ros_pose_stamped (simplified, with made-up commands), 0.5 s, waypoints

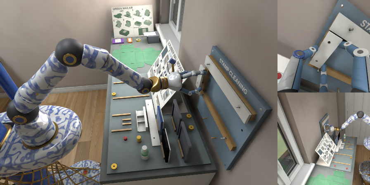R 814 88 309, 100 8 0, 8 -100 0, 68, tips 0 -25 151, 44 25 147, -44 25 146. Base. Camera 514 -517 801, 3 74 -67, 100 -8 -4
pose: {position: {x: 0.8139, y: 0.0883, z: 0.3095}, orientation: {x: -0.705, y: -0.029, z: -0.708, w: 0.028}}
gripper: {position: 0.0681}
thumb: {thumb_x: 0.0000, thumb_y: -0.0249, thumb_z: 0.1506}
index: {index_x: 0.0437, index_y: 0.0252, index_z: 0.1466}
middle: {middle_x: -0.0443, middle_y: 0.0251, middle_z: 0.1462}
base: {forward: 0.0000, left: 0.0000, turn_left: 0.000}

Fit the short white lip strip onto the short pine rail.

pose: {position: {x: 0.8206, y: 0.0890, z: 0.3104}, orientation: {x: -0.705, y: -0.029, z: -0.708, w: 0.028}}
gripper: {position: 0.0533}
thumb: {thumb_x: 0.0000, thumb_y: -0.0151, thumb_z: 0.1476}
index: {index_x: 0.0422, index_y: 0.0179, index_z: 0.1462}
middle: {middle_x: -0.0439, middle_y: 0.0189, middle_z: 0.1458}
